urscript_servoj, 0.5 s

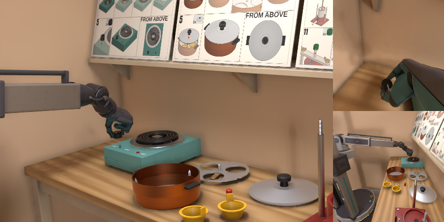R joints 57 80 258 10 -35 25, 571 -702 68, 44 7 -89, 19 -98 2, 8, tips 15 27 122, 16 67 123, 7 32 70, -8 28 64, -17 31 56. Torso joints 706. Base. Camera -1129 -259 520, 91 -34 -22, -36 -93 -8
servoj([0.9906, 1.3967, 0.258, 0.1709, -0.6160, 0.4390])
rq_move(234)
set_thumb([0.015, 0.027, 0.122])
set_index([0.016, 0.067, 0.123])
set_middle([0.007, 0.032, 0.070])
set_ring([-0.008, 0.028, 0.064])
set_little([-0.017, 0.031, 0.056])
set_torso([0.706])
set_base([0.000, 0.000, 0.0000])

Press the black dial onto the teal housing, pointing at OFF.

servoj([0.9514, 1.3982, 0.216, -0.2873, -0.5910, 1.1466])
rq_move(255)
set_thumb([0.016, 0.045, 0.116])
set_index([0.017, 0.050, 0.119])
set_ring([-0.008, 0.028, 0.063])
set_base([0.000, 0.000, -0.0001])
